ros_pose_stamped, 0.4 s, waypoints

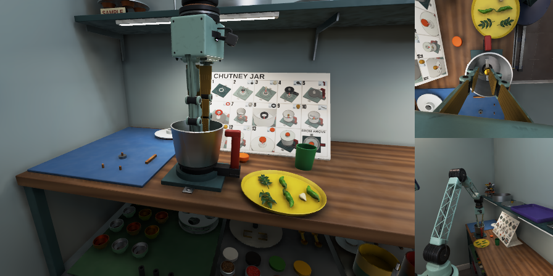R 730 -226 132, 0 0 -100, -22 97 0, 33. Camera 416 180 266, 55 -78 -30, -81 -58 1
pose: {position: {x: 0.7304, y: -0.2259, z: 0.1320}, orientation: {x: -0.112, y: 0.994, z: 0.000, w: 0.001}}
gripper: {position: 0.0326}

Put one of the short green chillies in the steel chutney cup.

pose: {position: {x: 0.7164, y: -0.2221, z: 0.1691}, orientation: {x: -0.161, y: 0.987, z: -0.001, w: 0.002}}
gripper: {position: 0.0186}
